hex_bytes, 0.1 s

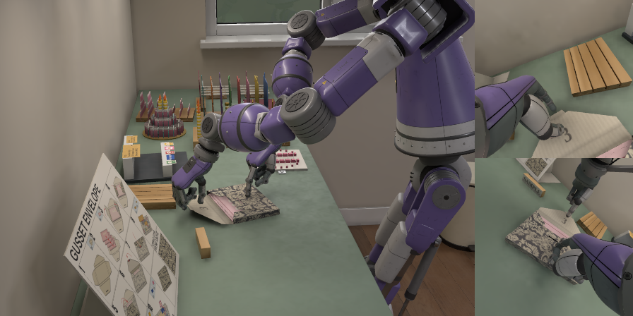R 75 698 1524, 13 99 5, -91 14 -40, 0, tips 33 78 94, 29 110 121, 5 40 64, -10 38 59. L -125 693 1409, 14 98 17, 91 -19 37, 17, tips 15 -24 124, 15 -69 126, 6 -44 74, -10 -40 66. Base. Camera 730, 0 37 93, 100 1 0

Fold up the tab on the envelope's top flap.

800800800800800800FFF8008008008008008008008008008008008007FE81D83381B7F9801D20800800800800800800800800800800800800800800800
